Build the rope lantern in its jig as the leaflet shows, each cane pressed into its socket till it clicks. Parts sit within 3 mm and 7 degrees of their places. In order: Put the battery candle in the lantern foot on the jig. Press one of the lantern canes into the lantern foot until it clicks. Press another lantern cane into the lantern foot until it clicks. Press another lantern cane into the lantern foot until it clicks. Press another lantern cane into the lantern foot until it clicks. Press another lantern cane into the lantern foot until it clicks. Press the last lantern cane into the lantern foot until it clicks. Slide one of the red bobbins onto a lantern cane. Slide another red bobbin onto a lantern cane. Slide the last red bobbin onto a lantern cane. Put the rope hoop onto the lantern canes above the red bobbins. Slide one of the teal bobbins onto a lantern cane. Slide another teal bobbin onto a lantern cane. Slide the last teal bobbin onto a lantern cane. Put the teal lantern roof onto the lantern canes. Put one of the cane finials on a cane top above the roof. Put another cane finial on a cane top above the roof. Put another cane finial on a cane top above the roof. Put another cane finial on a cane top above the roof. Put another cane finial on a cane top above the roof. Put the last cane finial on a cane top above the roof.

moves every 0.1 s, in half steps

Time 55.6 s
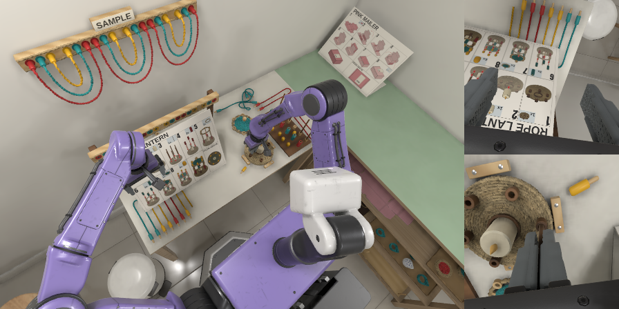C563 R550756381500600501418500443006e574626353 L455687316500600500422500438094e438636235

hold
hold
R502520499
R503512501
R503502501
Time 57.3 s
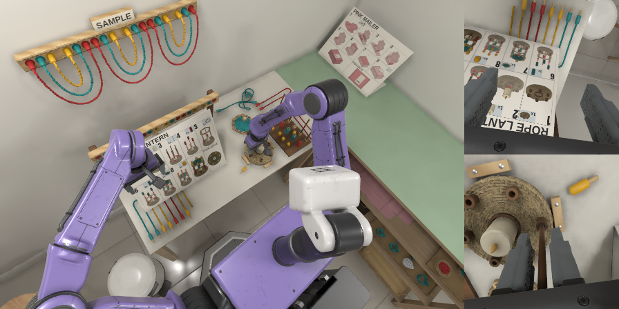C563 R550756381500600500418500443022e575626353 L454687317500600500422500438094e438636235

R502500499
R502488499
R502468499
R500430500e539460468
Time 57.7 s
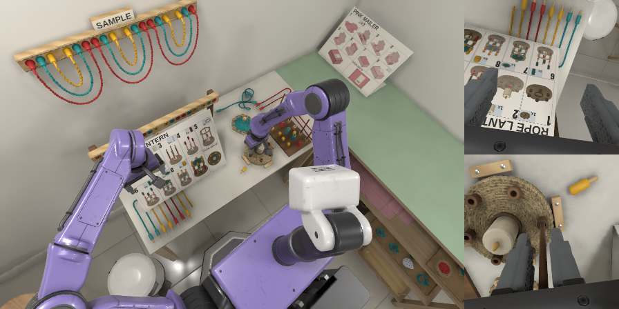C563 R550754381500600500418500443022e576625352 L454687317500600500422500438094e438636235

R500396500
R503366501
R513358506
R547382523
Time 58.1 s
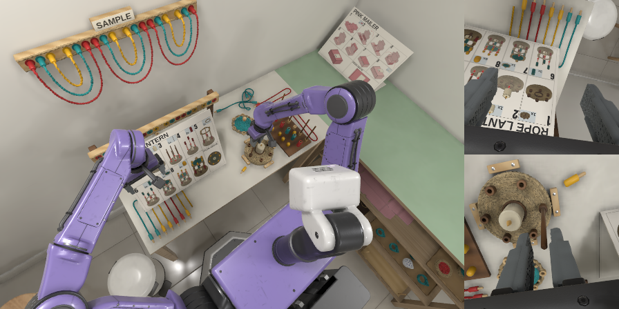C563 R551735382500600501418500443022e585616344 L454687317500600500422500438094e438636235

R585420543
R617462561
R636492571
R644510576
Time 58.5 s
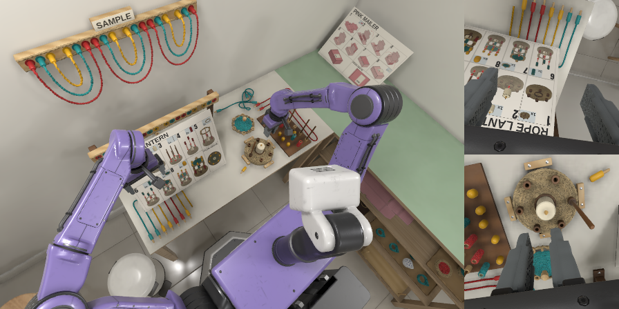C563 R567728390499600500418500443022e598613340 L454687317500600500422500438094e438636235

R646518576e581528529
R648520575499500498500e569530530
R648522575e545528530
R648522575e520526531
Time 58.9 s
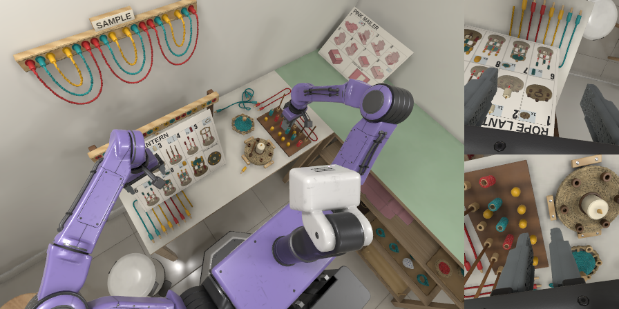C563 R588731401499600500418499443022e609617344 L455687317500600500422500438094e438636235

R648522577e504528535
R643520574e508532538
R636518571e521536539
R612514558e519534533
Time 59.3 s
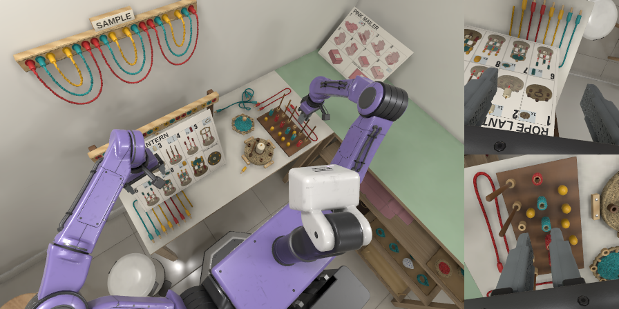C563 R608734412499600499418499443022e611622349 L454687317500600500422500438094e438637235

R586510542e511526528
R553506527
R526502514
hold
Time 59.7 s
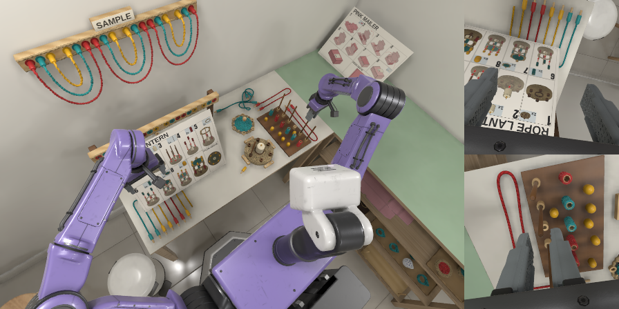C563 R617735416500600500418499443022e613625353 L455687317500600500422500438094e438636235

hold
hold
hold
R500514500
R500530500
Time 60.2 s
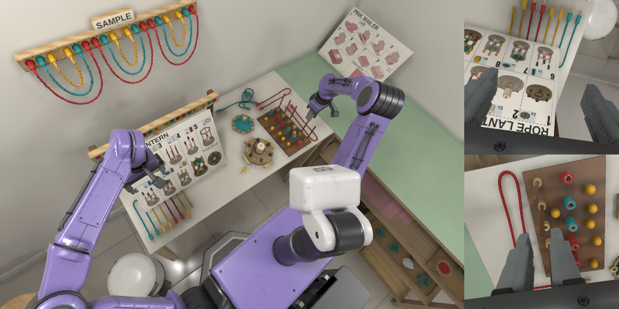C563 R617735416500600500418500443022e612625353 L455687317500600500422500438094e438636235

R499558498
R500580500
R500594500
R500600500
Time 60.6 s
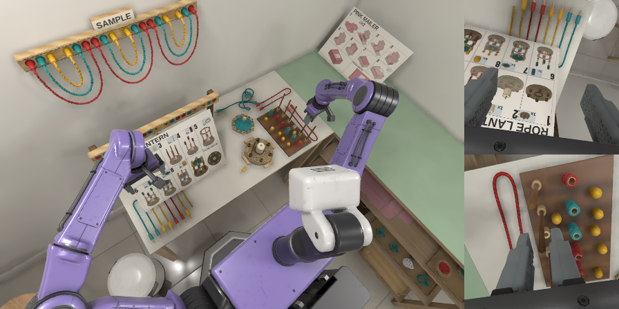C563 R617745416500600500418500443022e613630358 L454687317500600500422500438094e438636235

R500588500
R502570499
R502544499
hold
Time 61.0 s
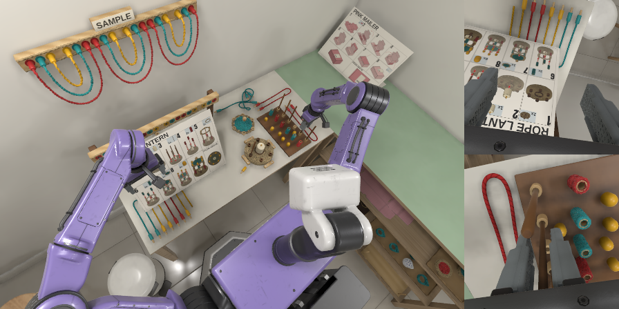C563 R617757417500600500418500443022e613637363 L454687317500600500422500438094e438636235

R499510498
R499502498500500500478
hold
R500500500
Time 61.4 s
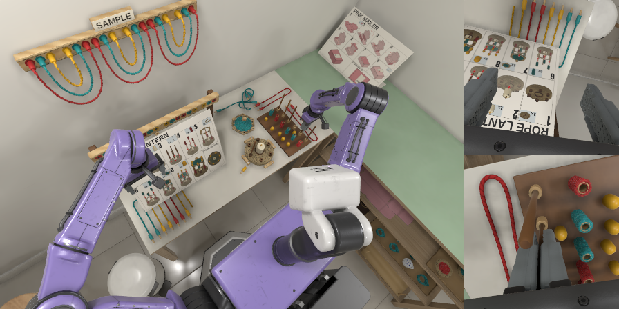C563 R617758416500600500418500443006e613638364 L454687317500600500422500438094e438636235

hold
R500498500
R500484500
R497466499
R486436490
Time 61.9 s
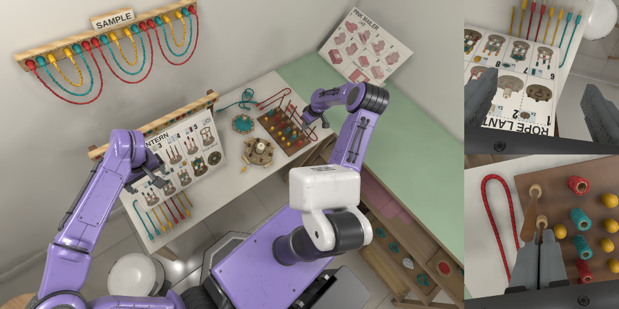C563 R617755416500600500418500443006e613637363 L455687317500600500422500438094e438636235

R470412477
R437414453
R409430427500500500500
R385456411
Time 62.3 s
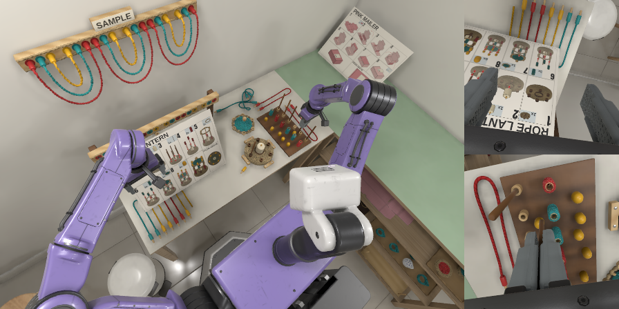C563 R608744410500600500418500443006e609627356 L455687317500600500422500438094e438636235

R375476402
R370492399
R370502397
R369508395
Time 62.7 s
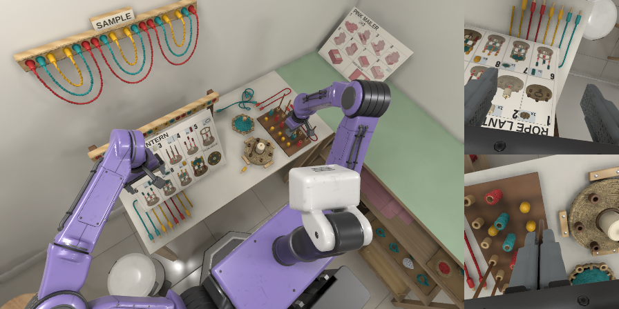C563 R589742396500600501418501443006e597618349 L454687317500600500422500438094e438636235

R369512395
R372514398
R379514405
R400512422
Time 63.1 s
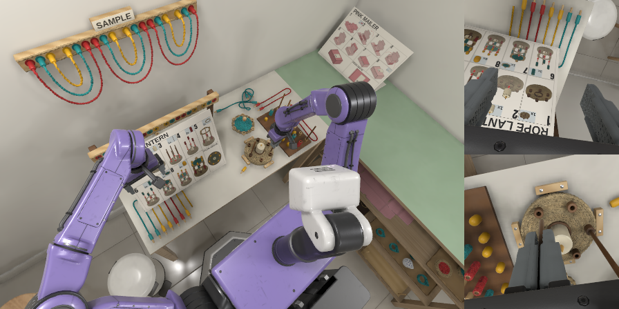C563 R571744381501600501418501443006e585615343 L454687317500600500422500438094e438636235

R426510440
R454506464
hold
R490502491
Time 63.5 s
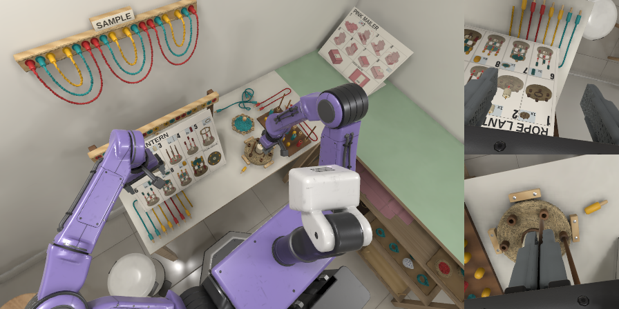C563 R563745375500600500418500443006e579615340 L454687317500600500422500438094e438636235

hold
hold
hold
R498510501
R498522501
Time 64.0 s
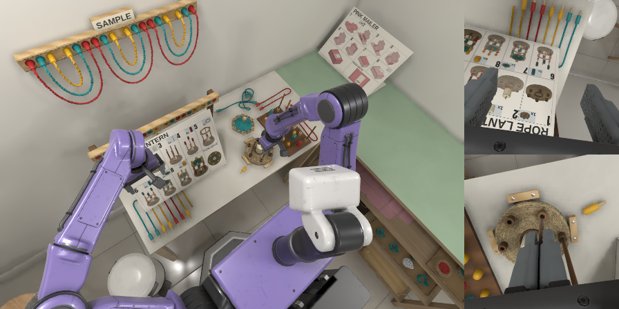C563 R563745375500600500418500443006e578615340 L454687317500600500422500438094e438636235

R496536501
R496544501
R498546501
R500544500
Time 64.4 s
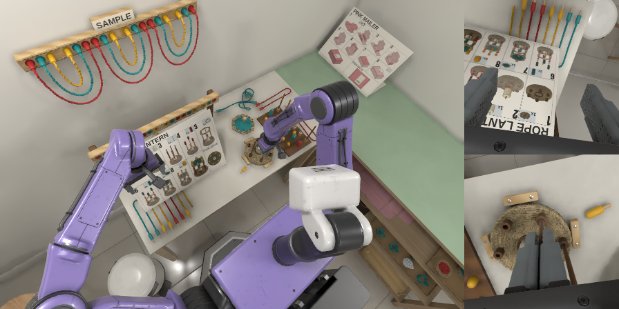C563 R563751375500600500418500443006e576618345 L454687317500600500422500438094e438636235

R500542500
R500540500
R500538500
R500540500
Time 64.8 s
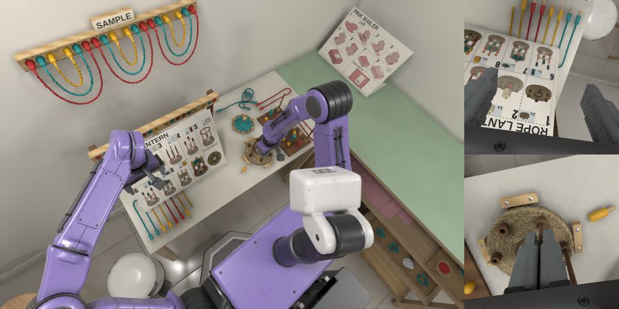C563 R563755375500600501418501443007e574621348 L455687316500600500422500438094e438636235

R500540500
hold
hold
hold
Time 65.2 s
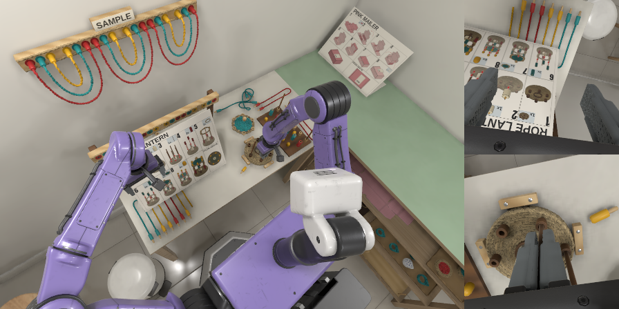C563 R563756375500600501418501443006e574623349 L455687316500600500422500438094e437636235

hold
R500520500
R500512500
R503502501
R503494501
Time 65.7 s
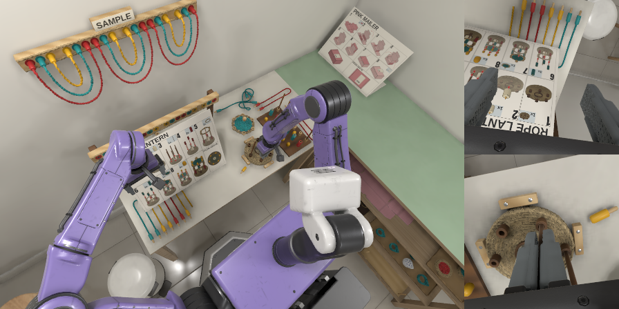C563 R563756375500600500418500443006e574622349 L455687316500600500422500438094e438637235

hold
R500492500
hold
hold
